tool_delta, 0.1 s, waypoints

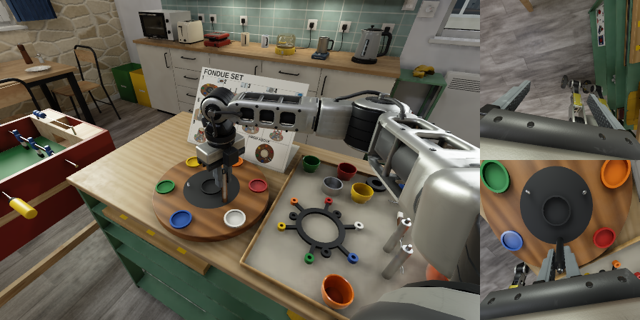R -44 400 438, 0 100 0, 74 0 67, 17. L -436 220 -33, 0 100 0, 82 0 57, 110. Base. Head -34 37. Camera 506, 0 61 80, 100 0 0

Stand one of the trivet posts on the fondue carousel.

R499500501499500600484 L499500500 B500500500 E501501
